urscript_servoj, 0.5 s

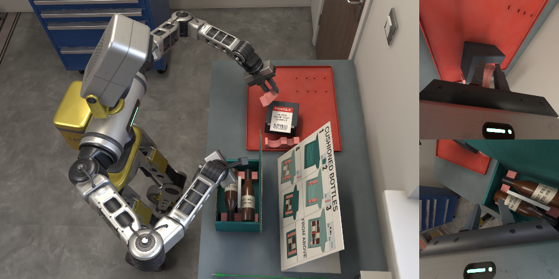R joints 98 40 -104 114 -79 44 27, 404 -13 173, 6 58 -81, 67 -62 -40, 39. L joints 31 70 -33 108 -117 61 128, 502 354 129, 56 -12 -82, 82 18 54, 21. Torso joints 444. Base. Camera 587 -654 1438, -18 49 -85, 97 23 -7
servoj([1.7019, 0.7031, -1.8125, 1.9886, -1.3781, 0.7745, 0.4675]) # right
rq_move(165) # right
servoj([0.5469, 1.2215, -0.5790, 1.8853, -2.0346, 1.0676, 2.2407]) # left
rq_move(206) # left
set_torso([0.444])
set_base([0.000, 0.000, 0.0000])

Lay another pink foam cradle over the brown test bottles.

servoj([1.7422, 0.6750, -1.8271, 2.1040, -1.5461, 0.6454, 1.0784]) # right
rq_move(135) # right
servoj([0.2352, 1.3855, -0.5032, 2.0669, -1.9576, 0.4921, 2.2670]) # left
rq_move(212) # left
set_base([0.000, 0.000, 0.0001])
